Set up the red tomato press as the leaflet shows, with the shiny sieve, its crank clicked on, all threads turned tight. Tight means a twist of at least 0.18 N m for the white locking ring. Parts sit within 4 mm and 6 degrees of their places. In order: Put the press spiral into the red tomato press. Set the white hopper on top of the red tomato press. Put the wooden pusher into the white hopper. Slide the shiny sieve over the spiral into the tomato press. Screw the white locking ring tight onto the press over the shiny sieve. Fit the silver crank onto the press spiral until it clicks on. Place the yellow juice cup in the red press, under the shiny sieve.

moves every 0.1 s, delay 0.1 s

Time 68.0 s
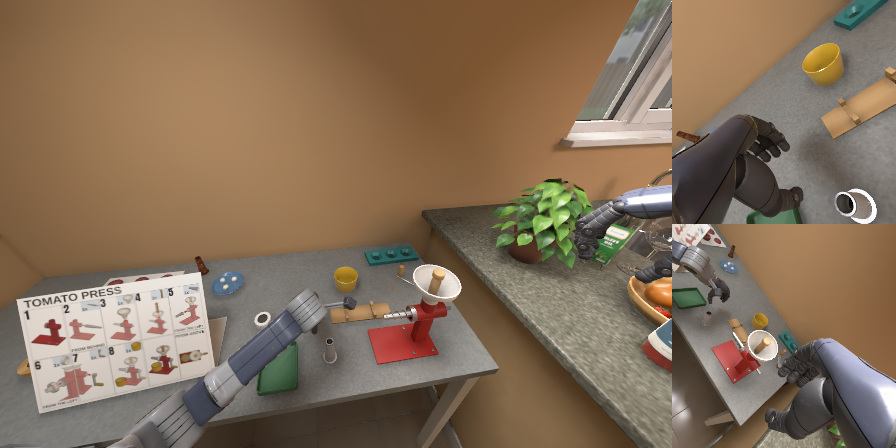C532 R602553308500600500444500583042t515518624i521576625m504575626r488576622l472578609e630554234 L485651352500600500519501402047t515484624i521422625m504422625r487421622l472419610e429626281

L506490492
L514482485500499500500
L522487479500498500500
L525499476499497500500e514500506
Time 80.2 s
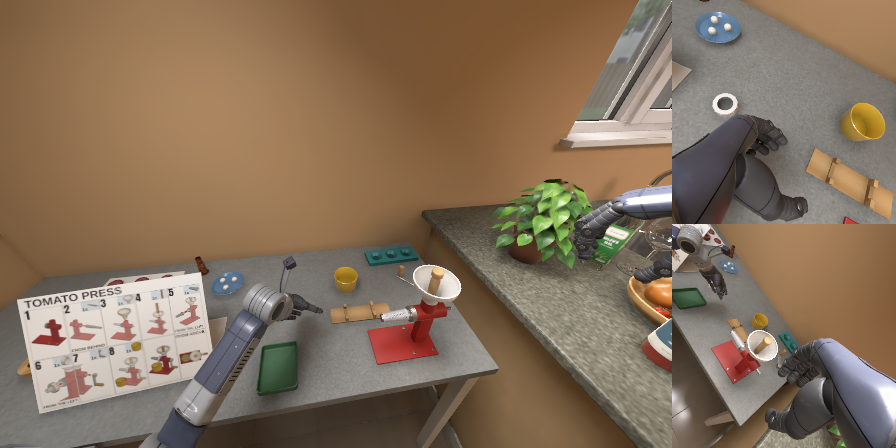C532 R602553309500600500444500583042t515518624i521576625m504575626r488576622l472578609e630555234 L478645359563574524571457444071t515496624i521411626m504410626r487409622l472408608e427629272

L466511509492495516500e491486522
L466512509492495517500
L467513509492496517500
L468514509492496517500
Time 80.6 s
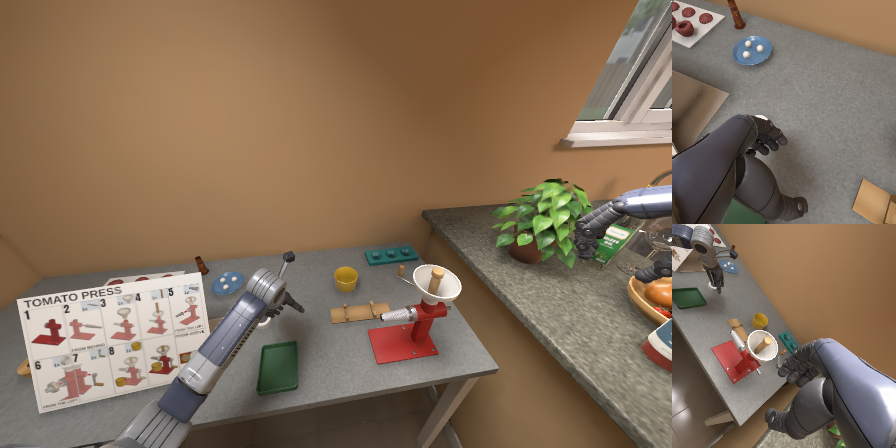C532 R602553308500600500444500583042t515518624i521576625m504575626r488576622l472578609e630554234 L461651363539591516585472455071t515496624i521411626m504410626r487409622l472408608e424624280

L468515509492495517500
L468515509492495517500
L467515509492495517500e500484519
L469516509492496516500
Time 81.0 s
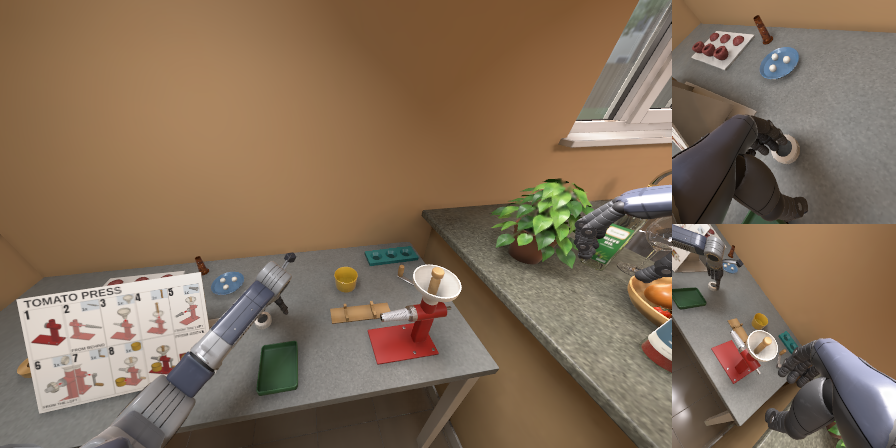C532 R602553308500600500444500583042t515518624i521576625m504575626r488576622l472578609e630554234 L446658367513599506593490464071t515496624i521411626m504410626r487409622l472408608e423618288

L476519507494497512500
L485520504496498508500
L493512501
hold
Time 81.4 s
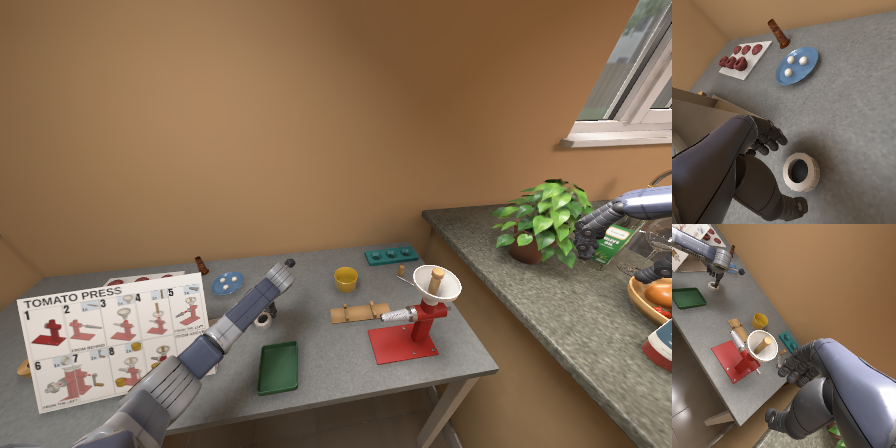C533 R602553308500600500444500583042t515518624i521576625m504575626r488576622l472578609e630555234 L438666370500600499594499467071t515496624i521411626m504410626r487409622l472408608e426616292

L499500498
hold
L499501499
L500509500
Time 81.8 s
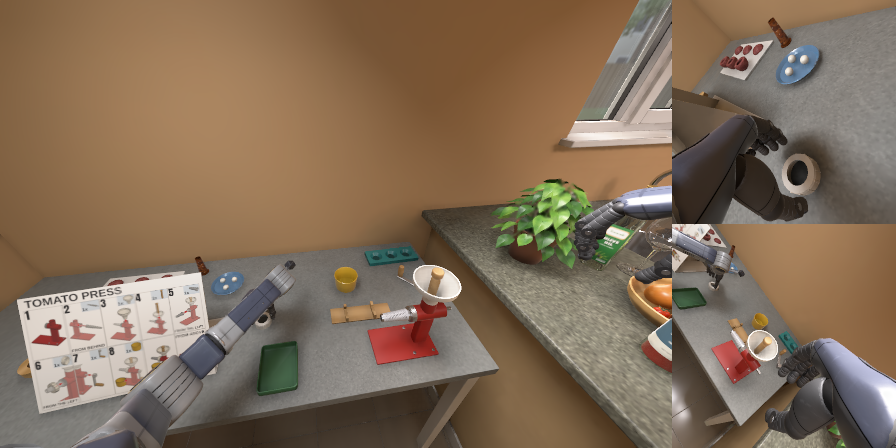C532 R602553308500600500444500583042t515518624i521576625m504575626r488576622l472578609e630555234 L438666370500600499594499467071t515496624i521411626m504410626r487409622l472408608e425616291

L500517501501500500500
L500519501
L499517499
L499510498
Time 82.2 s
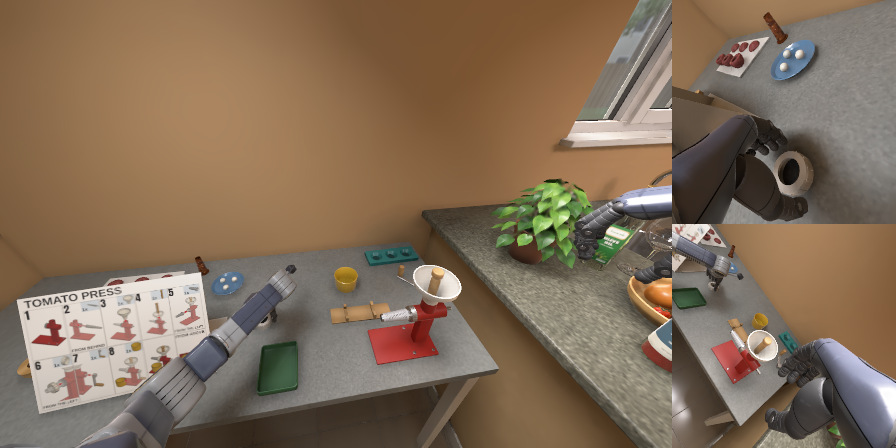C532 R602553308500600500444500583042t515518624i521576625m504575626r488576622l472578609e630554234 L438673370500600500594500467071t515496624i521411626m504410626r487409622l472408608e427617291

hold
hold
Lt500495500i500504500m500504500r500503500l500506501
Lt500487500i500512500m500512500r500511500l500513501
Lm500512500r500511500
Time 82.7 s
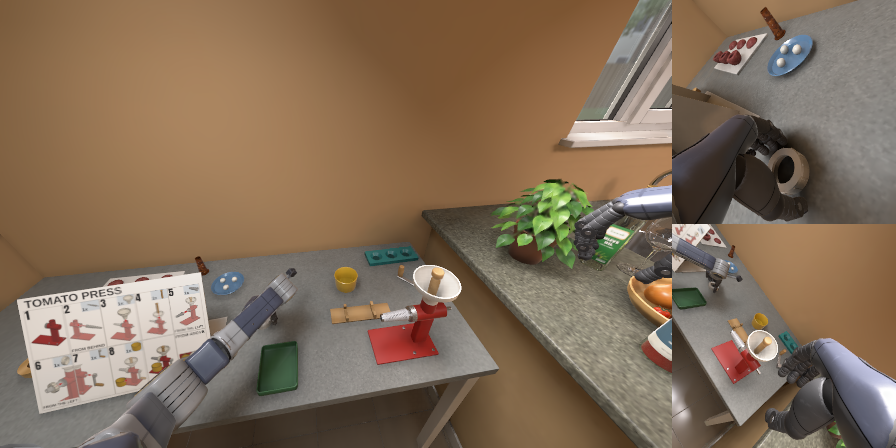C532 R602553308500600500444500583042t515518624i521576625m504575626r488576622l472578609e630555234 L438675370500600500594500467066t515494624i521413626m504412626r487411622l472413609e428618290

Lt500498500i500501500m500500499r500507500l500503500
Lt500494499i500501499m500500499r500505500l500501500
Lt500489499i499504499m500502499
Lt501485498i499508499m500505499
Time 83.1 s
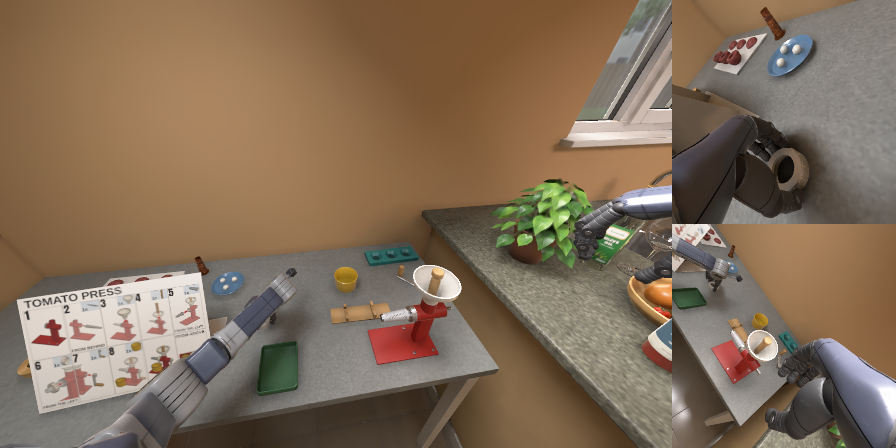C532 R602553308500600500444500583042t515518624i521576625m504575626r488576622l472578609e630554234 L438675370500600500594500467051t515485624i521420625m504418625r487422622l472420610e428618290

Lt501488499r500502500l500501500
L500498499t501487498i500509499m501506499r500503500l500503500
L500491499
L499483500
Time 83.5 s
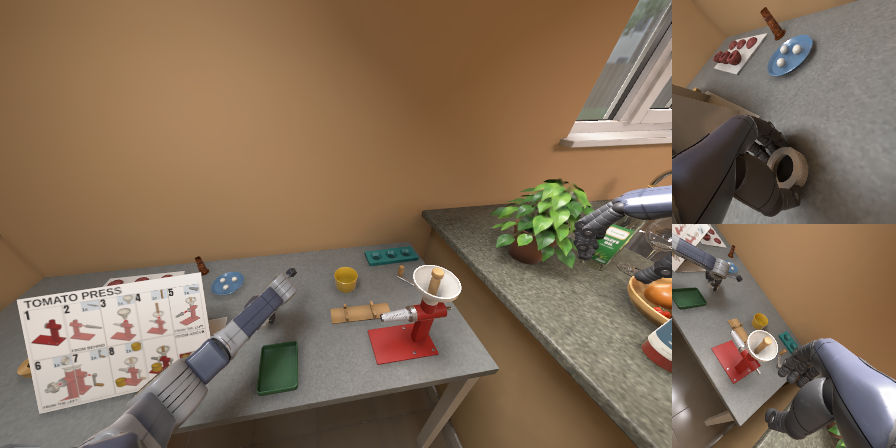C532 R602553308500600500444500583042t515518624i521576625m504575626r488576622l472578609e630554234 L439673370500600500594500467048t515483624i521421625m504419625r487425622l472423610e427618291

L499479499m500506500e495494505
L499481499
L499488499
hold
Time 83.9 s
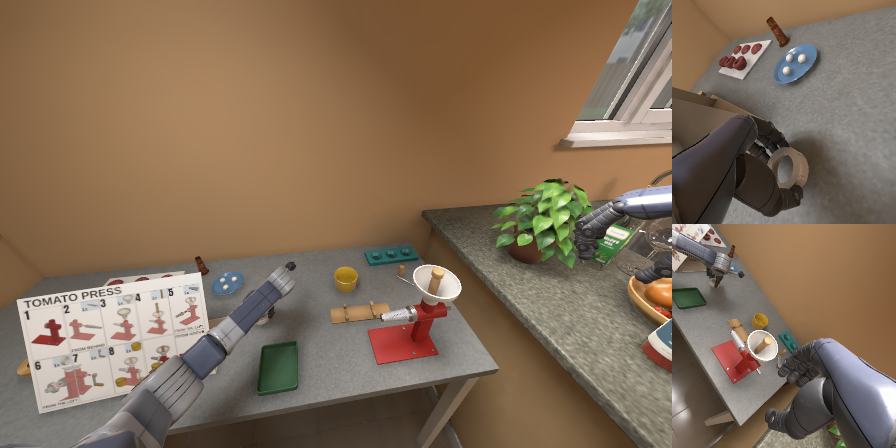C532 R602553308500600500444500583042t515518624i521576625m504575626r488576622l472578609e630554234 L438666370500600500594500467048t515483624i521421625m504419625r487426622l472424610e425616292

hold
L499500499
L501499499
L508496498497497495500
L517492497495494490500
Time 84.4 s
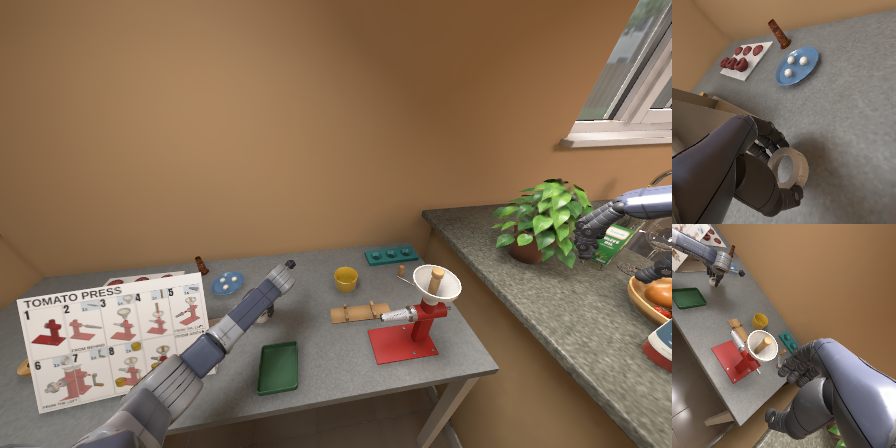C532 R602553308500600500444500583042t515518624i521576625m504575626r488576622l472578609e630554234 L440665370503600499595496469048t515483624i521421625m504419626r487426622l472424610e426615293

L524490497493492488500
L527489497492491486500
L528489497492490485500
L527489496492491485500
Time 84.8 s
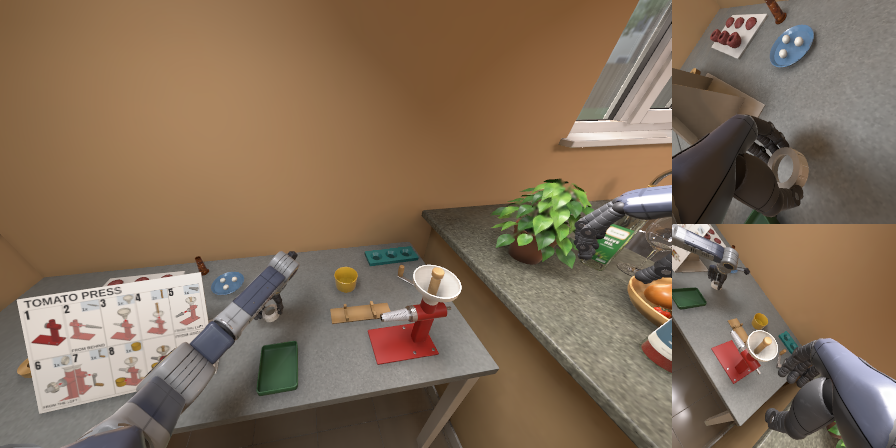C532 R602553308500600500444500583042t515518624i521576625m504575626r488576622l472578609e630554234 L451661369521597491596477481048t515483624i521421625m504419626r487426622l472424610e432612298

L527490496492491485500
L526490496492491485500
L527490495492491485500e511490511
L527489496492491486500
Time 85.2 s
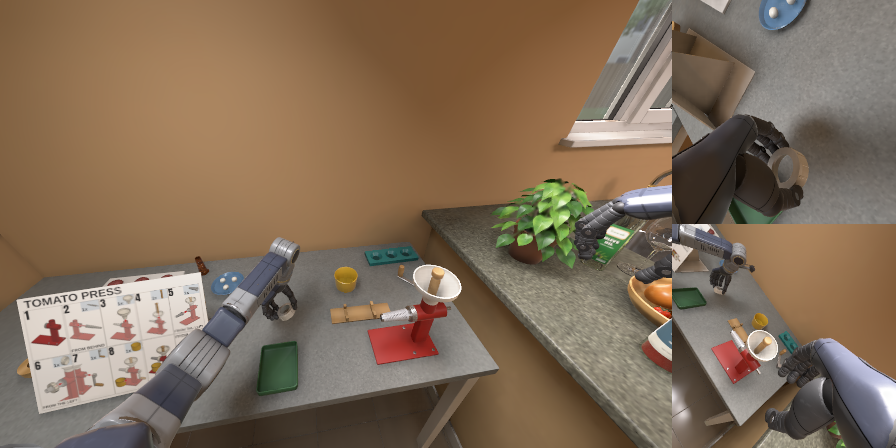C532 R602553308500600500444500583042t515518624i521576625m504575626r488576622l472578609e630554234 L466656367547587483588453501048t515483624i521421625m504419626r487426622l472424610e438608302

L526490496492491486500
L527490495492491485500
L527490495492491485500
L527490496492491485500
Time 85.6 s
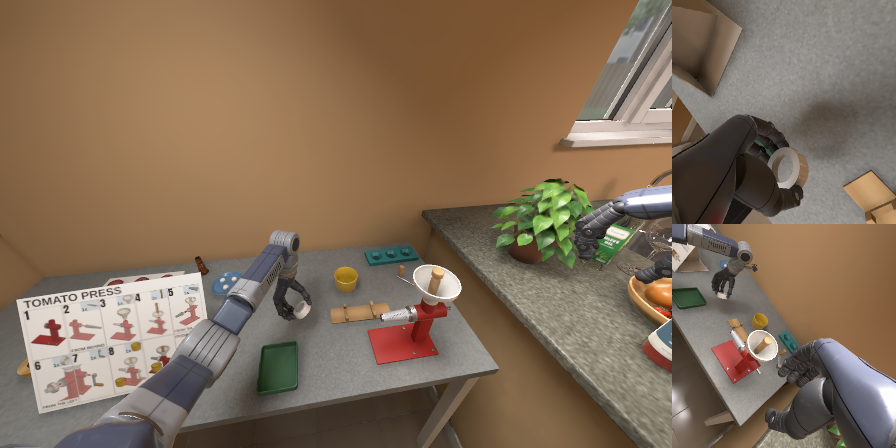C533 R602553308500600500444500583042t515518624i521576625m504575626r488576622l472578609e630554234 L478651365566572481575436519048t515483624i521421625m504419626r487426622l472424610e442606305

L527491495492491485500
L527491495492491485500
L527491495492491485500
L526491494492490485500
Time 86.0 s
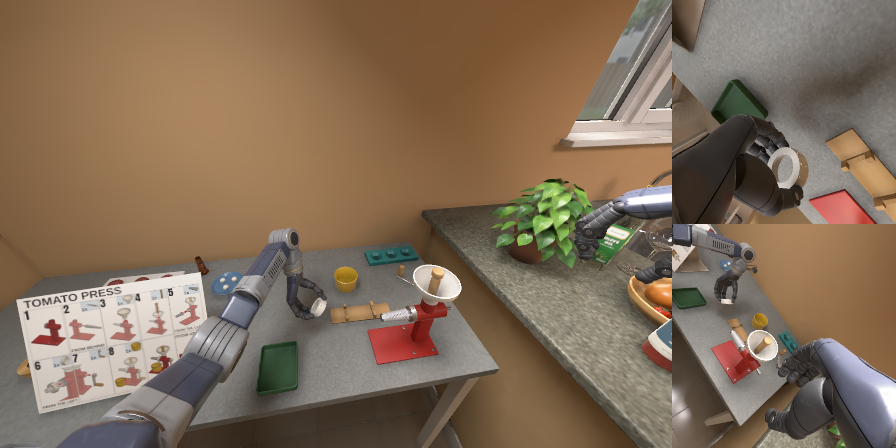C533 R602553308500600500444500583042t515518624i521576625m504575626r488576622l472578609e630554234 L492647364583553484555425537048t515483624i521421625m504419626r487426622l472424610e447606306

L526492492492490486500
L526494490492491486500
L526495487492491485500
L525496484492491485500e503518486
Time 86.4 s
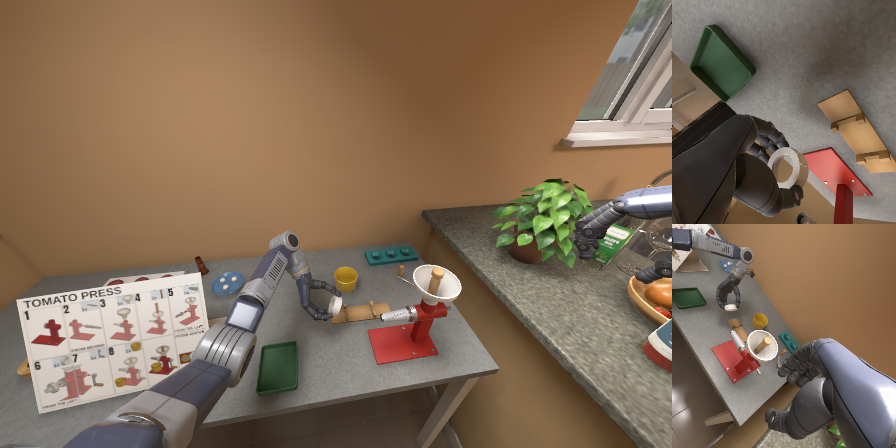C533 R602553308500600500444500583042t515518624i521576625m504575626r488576622l472578609e630554234 L504643360594533491532421553048t515483624i521421625m504419626r487426622l472424610e450610302

L523498482493491485500
L522500480493491485500
L523501477492491485500
L524502477492491485500
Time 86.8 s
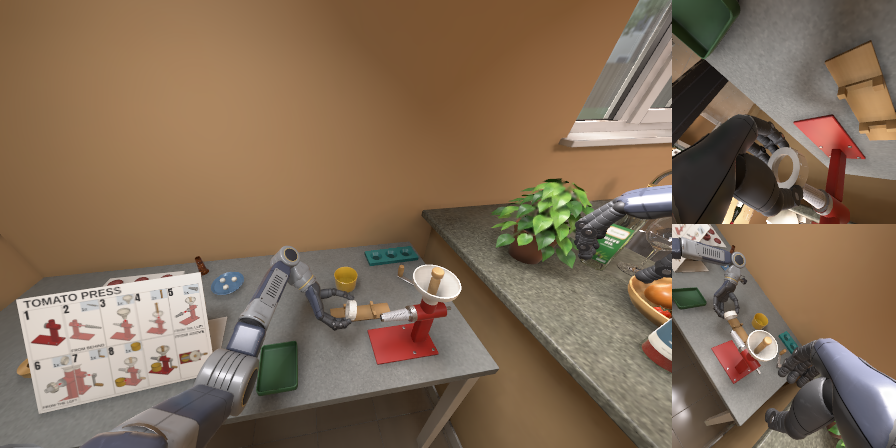C533 R602553308500600500444500583042t515518624i521576625m504575626r488576622l472578609e630554234 L514642354599514501510423563048t515483624i521421625m504419626r487426622l472424610e452621292

L529502482494492487500
L534501488495495491500
L535500496497497495500
L533500502499499498500
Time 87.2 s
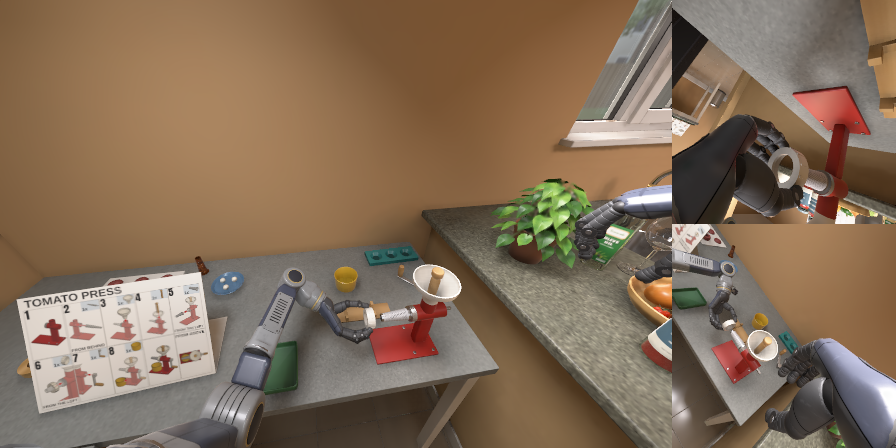C532 R602553308500600500444500583042t515518624i521576625m504575626r488576622l472578609e630554234 L528643348599498511491429570048t515483624i521421625m504419626r487426622l472424610e458626286

L532499504
L531499504
L530499504
L527499503
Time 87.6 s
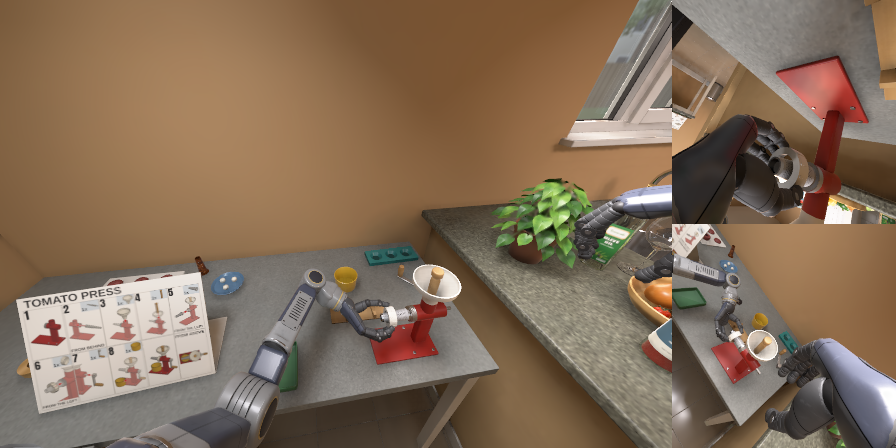C533 R602553308500600500444500583042t515518624i521576625m504575626r488576622l472578609e629554234 L542643350599497511490430570048t515483624i521421625m504419626r487426622l472424610e464621290

L516499501
hold
L499499499
Lt499487498i500508500m500507498
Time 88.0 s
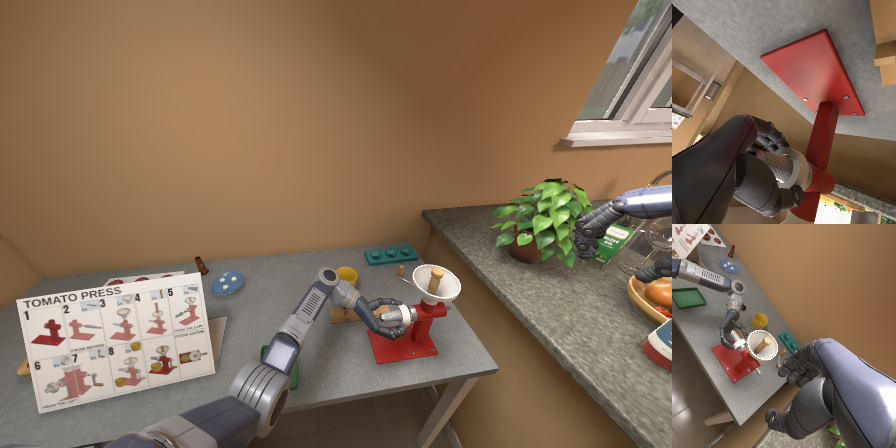C532 R602553308500600500444500583042t515518624i521576625m504575626r488576622l472578609e629554234 L548643351599497511490429570048t515483624i521421625m504419626r487426622l472424610e466619292

hold
L501499499
L503498500500499500500
L504498500
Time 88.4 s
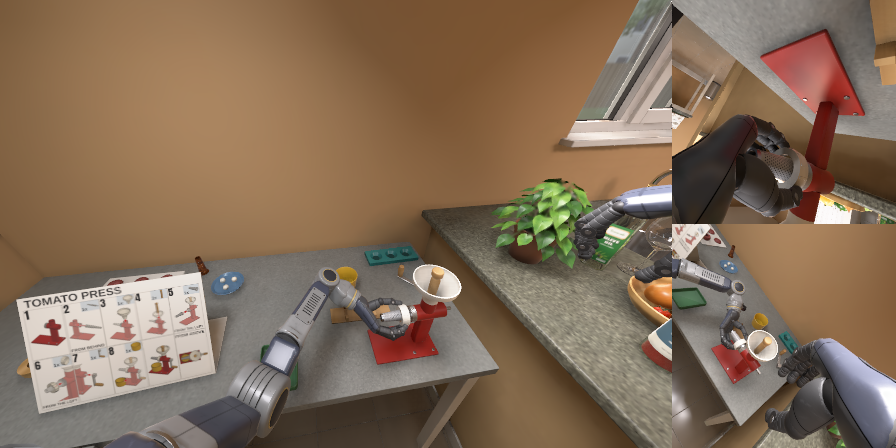C532 R602553308500600500444500583042t515518624i521576625m504575626r488576622l472578609e629554234 L549643351599497511490429570048t514483624i522421626m504419625r487426622l472424610e467619292

L504498500
L504499500
L504499500
L504499499
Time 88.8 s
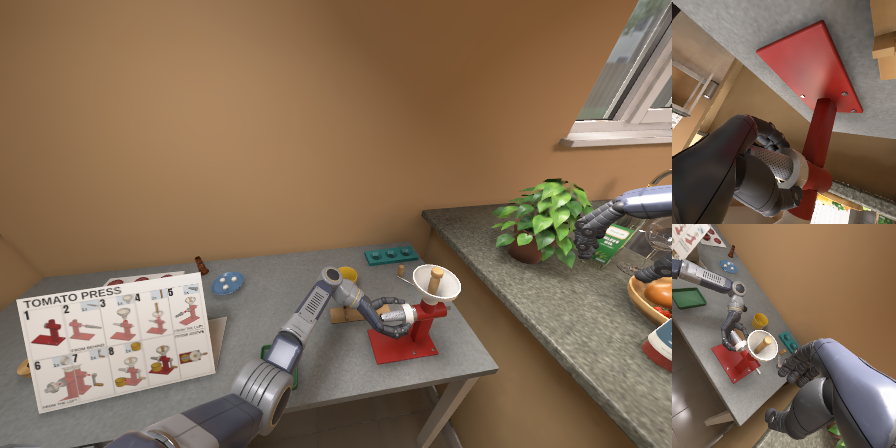C532 R602553308500600500444500583042t515518624i521576625m504575626r488576622l472578609e629554234 L551642351599497512490430570048t514483624i522421626m504419625r487426622l472424610e468618292

L502499499
L500499499t501487498
hold
hold
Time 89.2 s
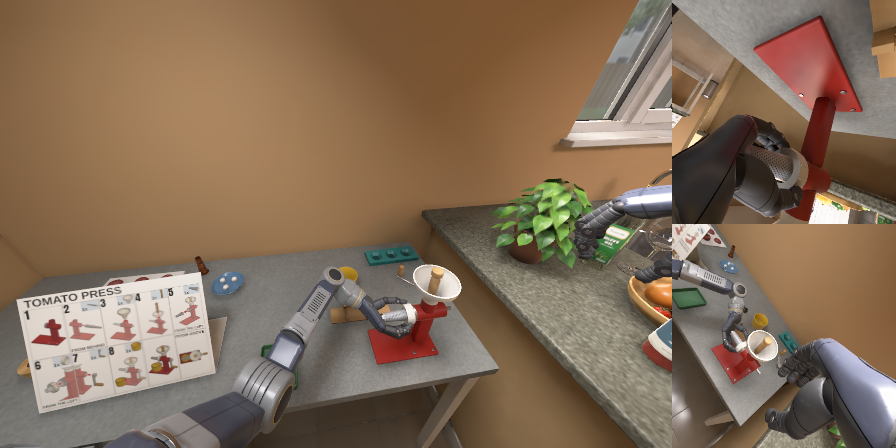C532 R602553308500600500444500583042t515518624i521576625m504575626r488576622l472578609e630554234 L552642351599497512490429570048t514483624i522421626m504420625r487426622l472424610e468618293

L500499499522499502500
L500498499543499505500
L499498498552498506500
L499498498553498506500e483524467
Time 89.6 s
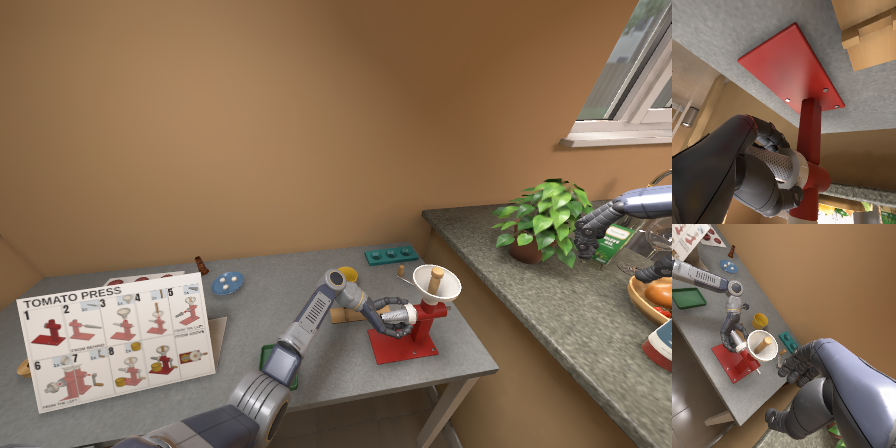C532 R602553308500600500444500583042t515518624i521576625m504575626r488576622l472578609e630554234 L552642352599497512493407536048t515484624i522422626m503420625r487426622l472424610e464626283

L499498498553498507500
L499498498553498507500
L500498497553499506500
L499499497553499506500t500485497m501504499
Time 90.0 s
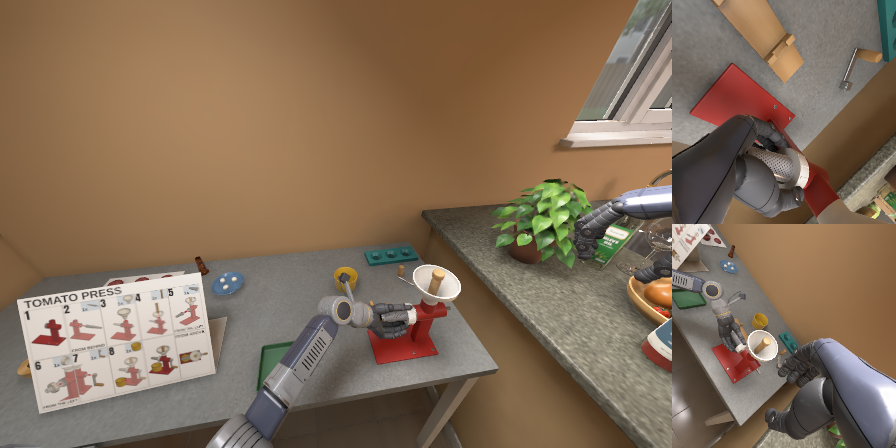C532 R602553309500600500444500583042t515518624i521576625m504575626r488576622l472578609e630554234 L552641351599498512503409459048t516484624i522422626m503421625r487426622l472424610e458635268

L499499496548498505500
L500500496542499504500
L500500496537499504500
L500500497529499503500
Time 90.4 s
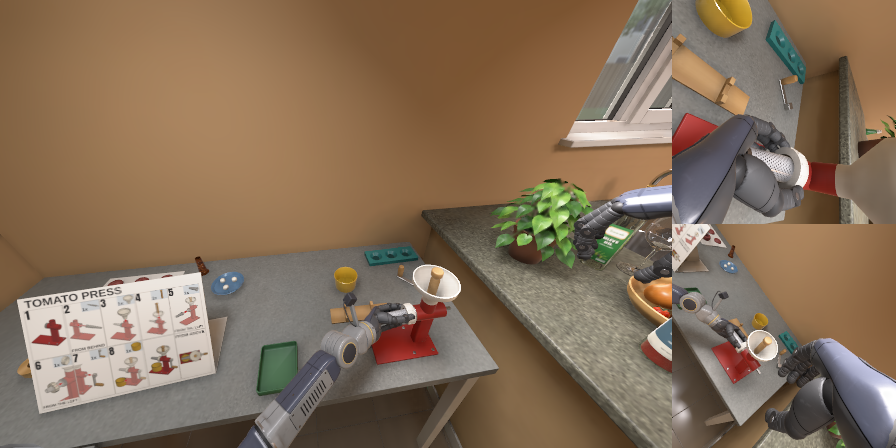C532 R602553309500600500444500583042t515518624i521576625m504575626r488576622l472578609e629554234 L553641350599497511509456410048t516483624i522421626m504420624r487426622l472424610e453637261

L499500498521499502500
L499501499517499502500t499487498i499508499m500506500e480493524
L499501499516500502500
L499501498516500502500e492494516
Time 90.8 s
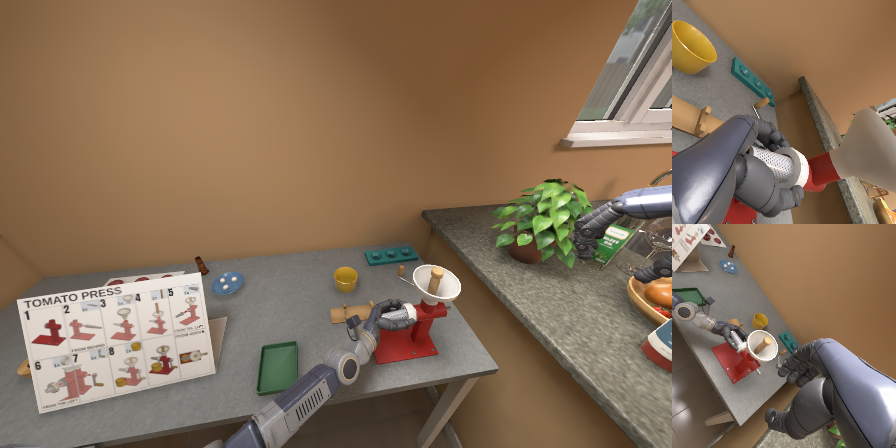C532 R602553309500600500444500583042t515518624i521576625m504575626r488576622l472578609e630554234 L553641350599497513512488402048t516483624i522421626m504420625r487426622l472424610e446635269

L499501499516500502500
L499502499527500503500
L499502498541499505500t499488498i499507499
L499502498534500504500t499494500i500503500m500502500
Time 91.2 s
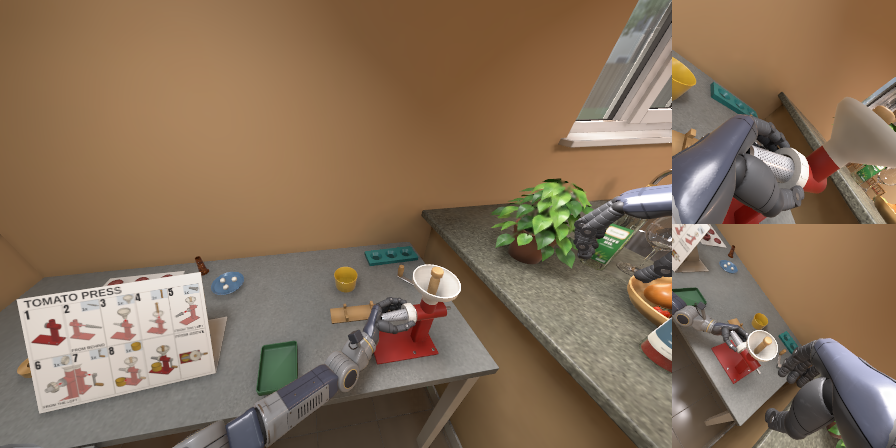C532 R602553309500600500444500583042t515518624i521576625m504575626r488576622l472578609e630554235 L553641350599497513513533406048t516484624i521421625m504420625r487426622l472424610e446631277

L499502498515500502500t500501500i500499500m500499500
L499501499502500501500t500502500i500498500m500498500r500498500l500498500
L499501499497500500500t499503500i500497500m500497500r500496500l500496500
L499500500481500498500t499504500i500497500m500496500r500495500l500495500
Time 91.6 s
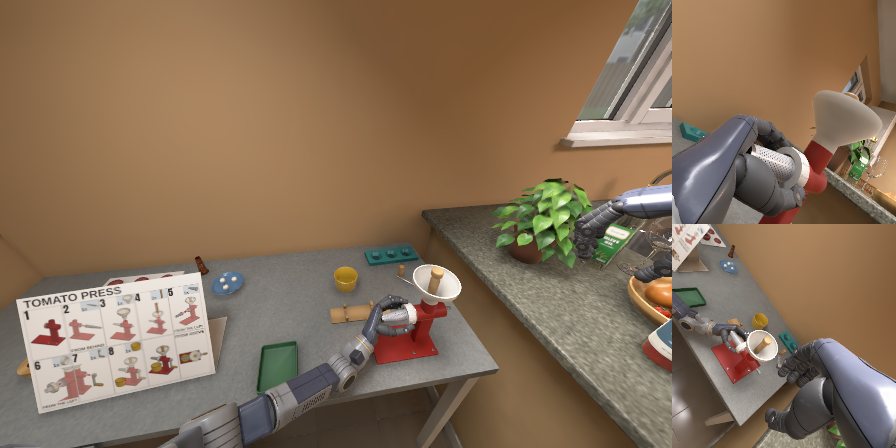C532 R602553308500600500444500583042t515518624i521576625m504575626r488576622l472578609e630554234 L553641349599497512512544411052t517485624i522419626m504418625r487425622l472423610e448630278

L498499501461501495500t499506500i500496500m500496500r500490500l501494500
L498498500460501494500m500499500l501495500
L498498499472501496500i499499500l500496500
L498499499480501498500t499501500r500499500l500497500
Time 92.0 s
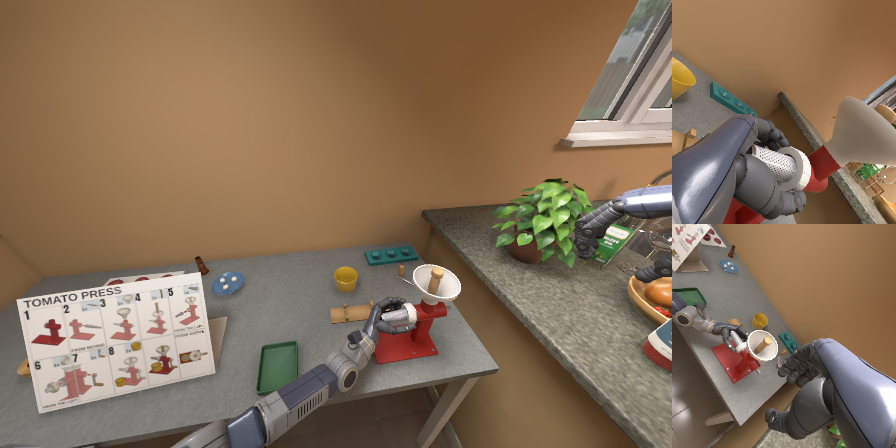C532 R602553308500600500444500583042t515518624i521576625m504575626r488576622l472578609e630554234 L553641350599497512512498401061t516491624i522415626m504415625r487415622l473416610e445634270

L499498500482500498500
L500498499482500498500
L499499498482501498500e519505482
L497500500474501497500t500499500
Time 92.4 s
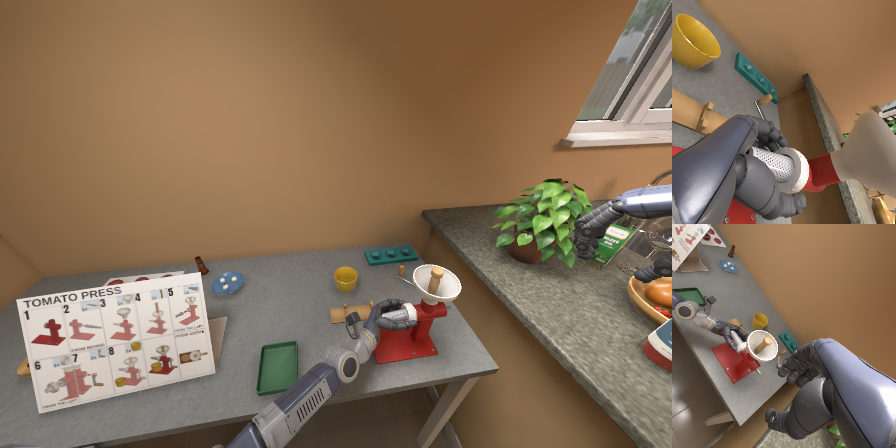C532 R602553309500600500444500583042t515518624i521576625m504575626r488576622l472578609e629554234 L553641350599497512510470405061t515492624i521415626m504415625r487415622l473413610e452637261

L497500502461501495500
L497501502453501495500
L497500502449501494500
L498500501446501494500
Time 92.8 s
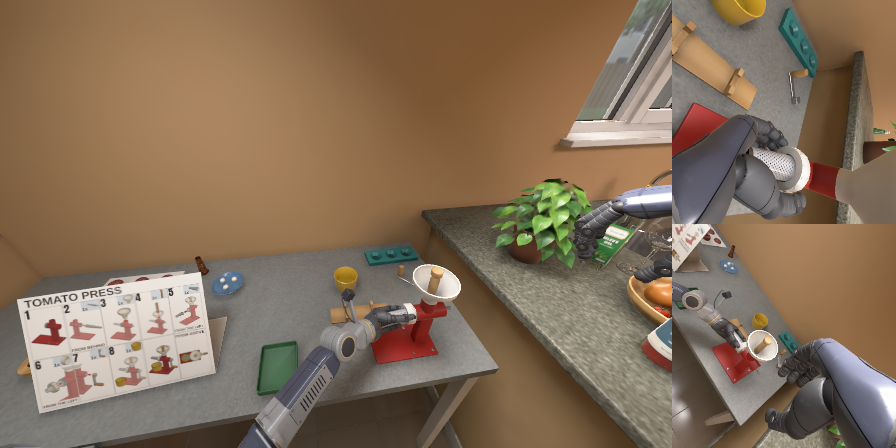C532 R602553309500600500444500583042t515518624i521576625m504575626r488576622l472578609e629554235 L552641351599497512505421439061t515491624i521415626m504415625r487415622l473413610e458635266

L499501501445502494500
L499500501446503493500
L499500501446502493500
L499500500447502494500t500492500i500507500m500507500r500507500l500506500
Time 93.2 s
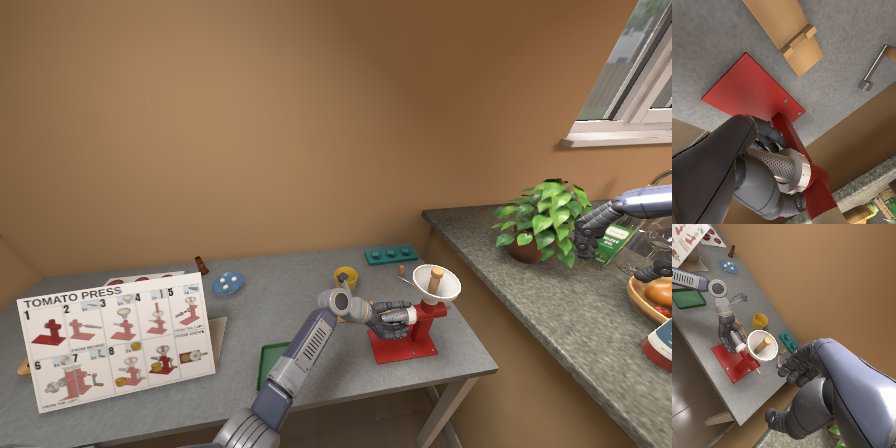C532 R602553309500600500444500583042t515518624i521576625m504575626r488576622l472578609e629554234 L552642351599497512495401516061t515491624i521415626m504415625r487415622l473413610e465627282

L499501500451502494500t500489500i500511500m500511500r500511500l500511500
L499500499457502494500t500498500i500500499m501500500r500505499l500505499
L499499499474501496500t500495500i500500499m501500500r500503499l500502499
L499498499491500499500t501489498i500503499m500502499
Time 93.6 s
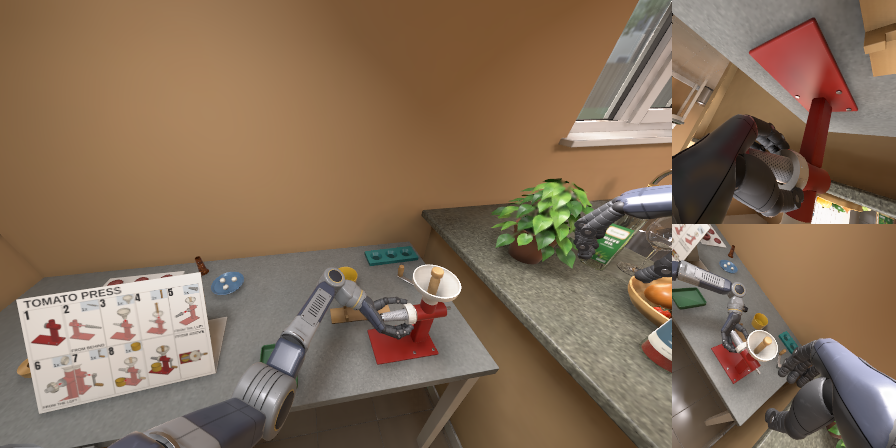C533 R602553308500600500444500583042t515518624i521576625m504575626r488576622l472578609e629554234 L552643351599497512489436576052t515486625i521419625m504418625r487423621l473421609e470616293

Lt501486498i500506500m500505499
Lt501488498i500506500
Lt500487498i500508500m500507499r500503500l500503500
hold
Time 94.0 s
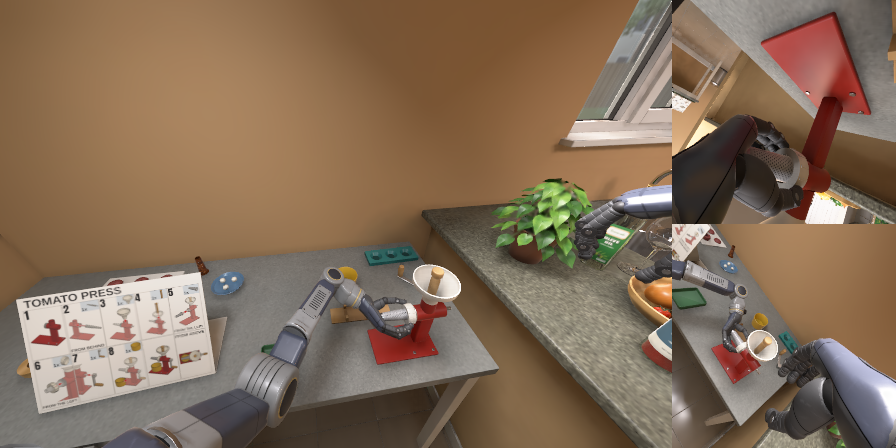C533 R602553308500600500444500583042t515518624i521576625m504575626r488576622l472578609e629554234 L552643351599497512489437577048t515483624i521421626m504420625r487426621l473424609e470616294

Lt500486498
hold
L499498499
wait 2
L499498499519500502500
L499498499539499505500
L499497498548498506500
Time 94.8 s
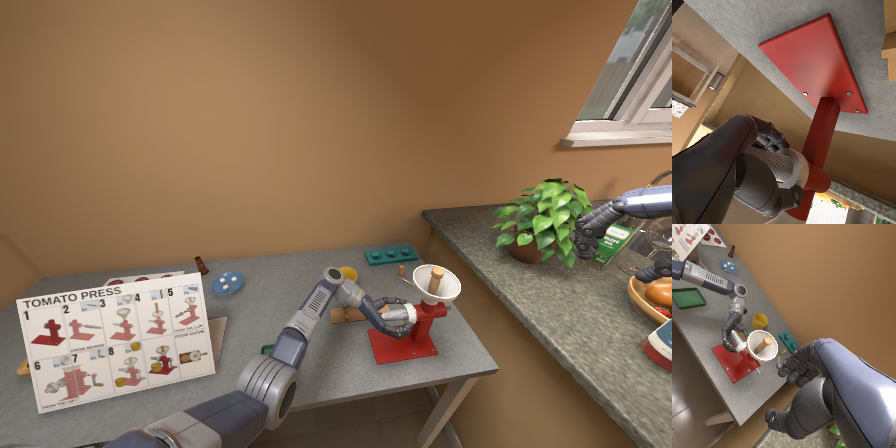C533 R602553308500600500444500583042t515518624i521576625m504575626r488576622l472578609e629554234 L552642351599497512491418556048t515483624i521421626m504420625r487427621l473425609e468622288

L499497498552499506500
L499498498554499506500
L499498497555498506500
L499498496556498507500e483518463
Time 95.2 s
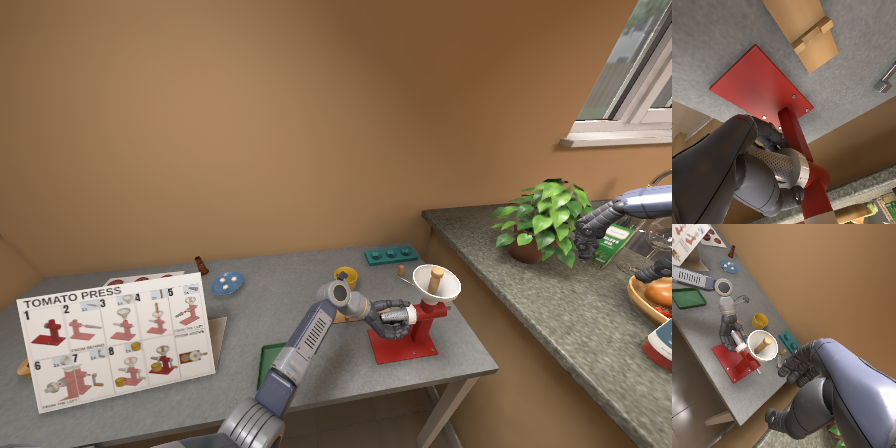C532 R602553308500600500444500583042t515518624i521576625m504575626r488576622l472578609e629554234 L552641351599497512498401490048t516484624i521422626m504420625r487427621l473425609e462632273

L499499496555498507500e483514466
L499499496552499505500t497486498
L500500496547499505500
L500500496542499504500
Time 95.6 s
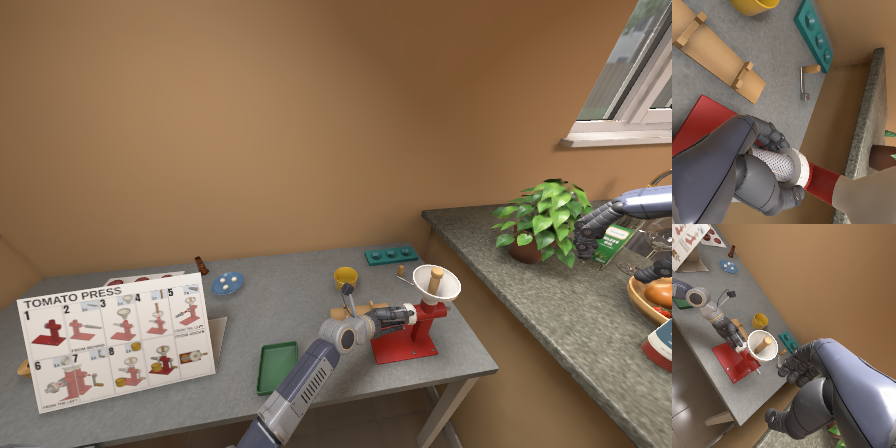C532 R602553308500600500444500583042t515518624i521576625m504575626r488576622l472578609e629554234 L552641351599497512507438422048t516483625i521421626m504420625r487427621l473425609e456637261

L500501496530499503500
L500500497518499502500
L500501498512500501500
L500501498511500501500
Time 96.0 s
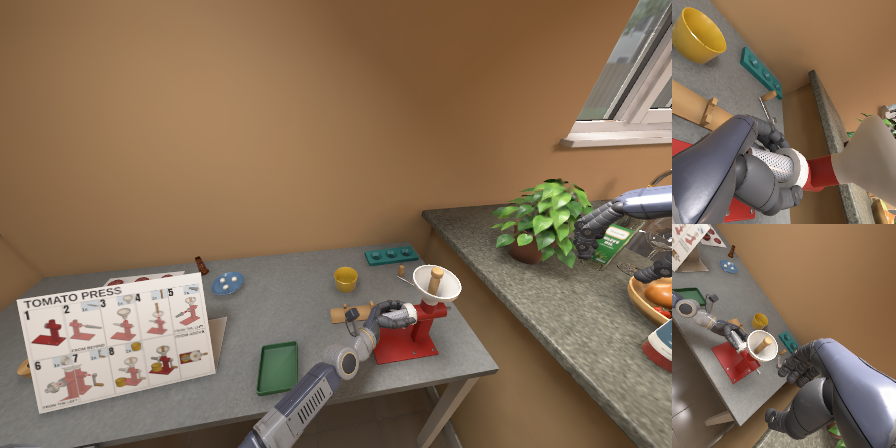C532 R602553308500600500444500583042t515518624i521576625m504575626r488576622l472578609e629554234 L552640350599497512511474404048t514483625i521421626m504419625r487426621l473425609e449637264

L499502498512500502500
L499503498512500502500e489493519
L499502498512500502500
L499502498511500502500
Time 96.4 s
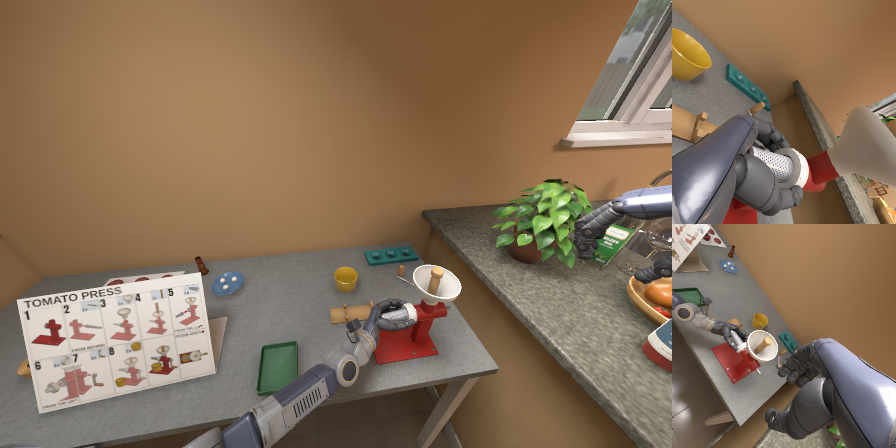C532 R602553308500600500444500583042t515518624i521576625m504575626r488576622l472578609e630554234 L552640350599497512512495401048t515483625i522421626m504419625r487426621l473425609e444634271

L499502499513500502500e500496510
L499503499528499504500
L499503498542499505500t499490498i499507499m501506499r500501500
L499502498532500504500t500496500i500502500m500502500
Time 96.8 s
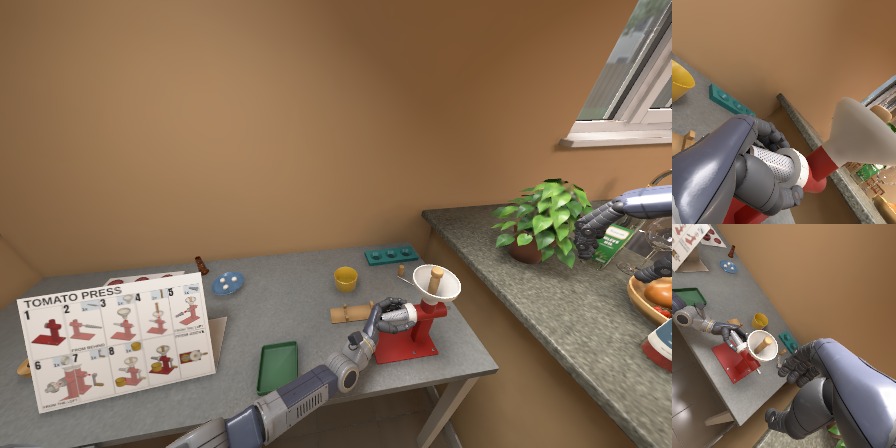C532 R602553309500600500444500583042t515518624i521576625m504575626r488576622l472578609e630554235 L553641350599497513513527404048t515483625i522421626m504419625r487426621l473425609e446631278

Lt500501500i500499500m500499500r500499500l500499500
Lt500502500i500498500m500498500r500497500l500498500
L499501499495500500500t499503500i500497500m500497500r500496500l500496500
L498500501477500497500t499504500i500496500m500496500r500495500l500495500
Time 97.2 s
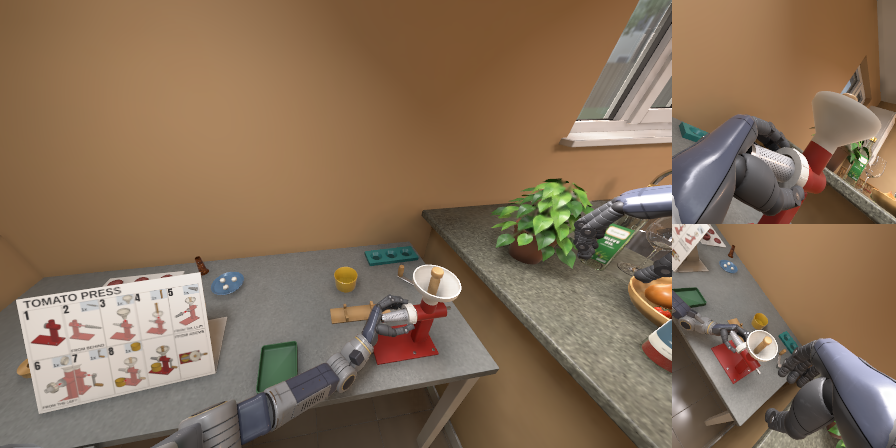C533 R602553308500600500444500583042t515518624i521576625m504575626r488576622l472578609e630554234 L553641349599497512512544411052t516485625i522418626m504417625r487425621l473423609e447630279

L498499502459500495500t500507500i500495500m500495500r500491500l501492500
L498498500463501495500t500505500i499497500m500498500l500495500
L498498499477501497500i499500500m500502500
L498500500484500499500l500498500
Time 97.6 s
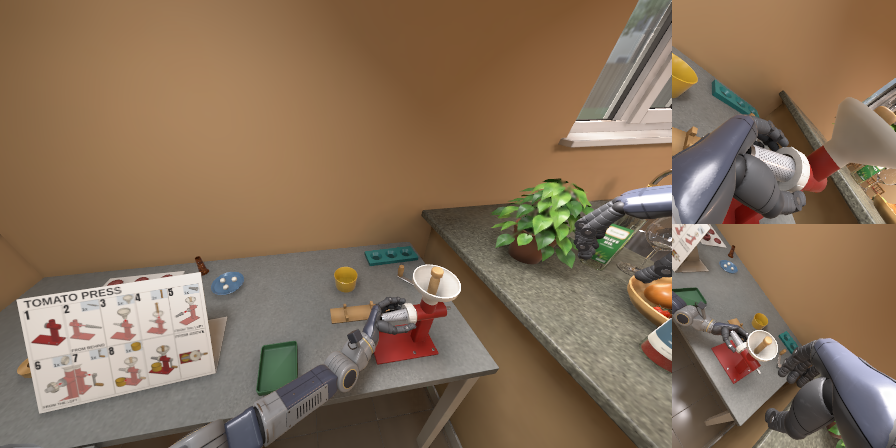C532 R602553308500600500444500583042t515518624i521576625m504575626r488576622l472578609e629554235 L552641350599497512512498401062t515491625i521414626m504413625r487416621l473416609e444634271

L499499500486500499500
L500498499487501498500l500498500
L500498499487501498500
L498499499486500498500
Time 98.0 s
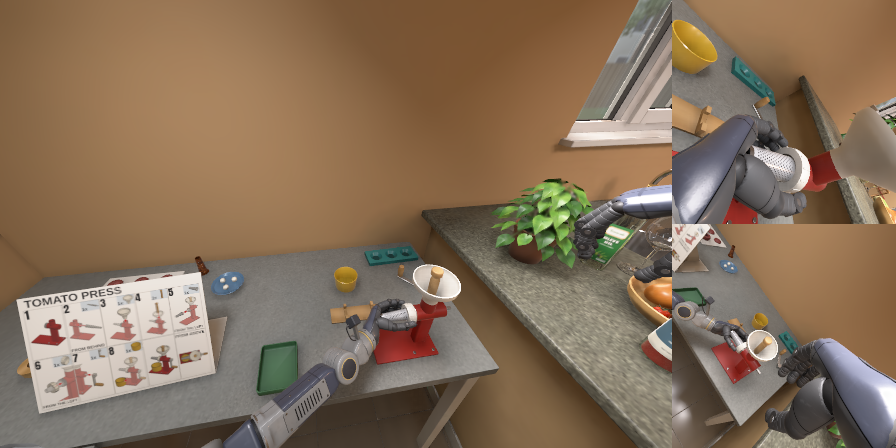C532 R602553309500600500444500583042t515518624i521576625m504575626r488576622l472578609e629554234 L553641350599497512510476403061t515491625i521415626m504415625r487415621l473413609e450637263

L498500499482501498500
L498500501469501496500
L498500502458500495500
L497501502451500495500e512492523
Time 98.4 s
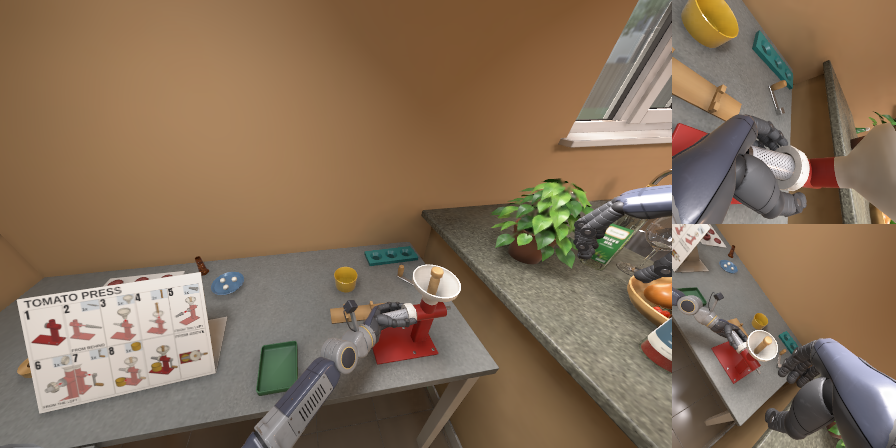C532 R602553309500600500444500583042t515518624i521576625m504575626r488576622l472578609e629554235 L552641350599496511507441419061t515491625i521415626m504415625r487415621l473413609e458637261

L498500502447501494500
L498500502445502494500
L499501501445502493500
L499500501446502493500
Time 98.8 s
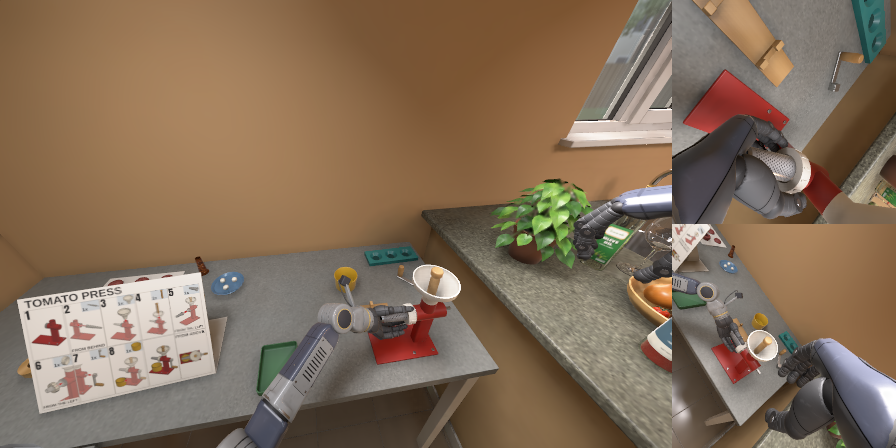C532 R602553309500600500444500583042t515518624i521576625m504575626r488576622l472578609e629554234 L552642351599497513499401485061t515491625i521415626m504415625r487415621l473413609e463631275

L499500500446502493500t500498500i500502500m500503500r500504500l500504500
L498500500449502493500t500489500i500510500m500511500r500511500l500511500
L498500500453502494500i500510500l500506500
L498499499465502496500i500505500m500505500r500505500l500505500
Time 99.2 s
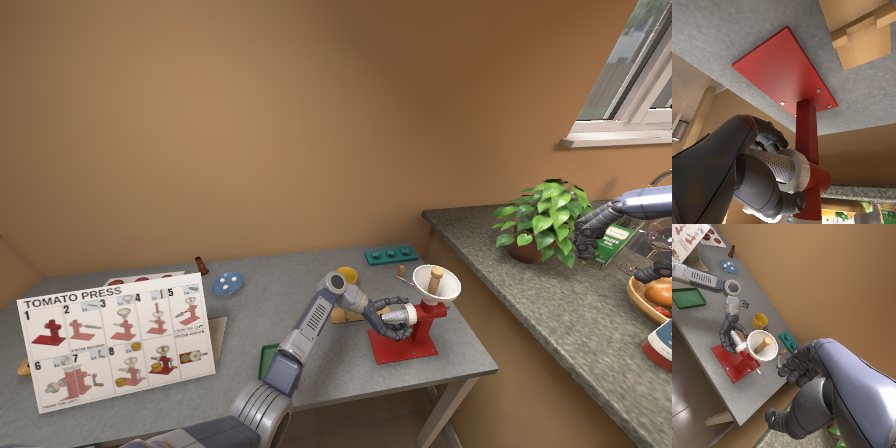C532 R602553308500600500444500583042t515518624i521576625m504575626r488576622l472578609e629554234 L552643351599497512490426566049t515486625i521422626m504421626r487424621l473422609e470620290

L499498499483501498500t500500499m500502499r500504500l500504500
Lt500494499i500505499m500504499
Lt501489498i500508498m500506498
Lt501486498i500509498
